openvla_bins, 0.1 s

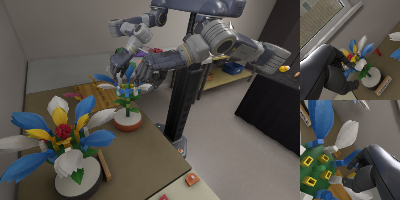R -160 -121 738, -30 63 71, -68 38 -63, 10, tips 15 29 125, 15 65 126, 7 43 74, -10 40 66, -22 39 59. L -17 -44 450, -43 76 48, 90 29 33, 19, tips 15 -23 125, 15 -71 126, 7 -44 75, -10 -40 66, -21 -39 59. Base. Camera 625, 9 -82 -57

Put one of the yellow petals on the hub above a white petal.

128 126 127 128 128 128 26 128 128 128 128 128 128 128 128 128 128 128 128 128 128 128 128 128 128 128 128 128 50 128 128 128 128 128 128 128 128 128 128 128 128 128 128 128 128 128 128
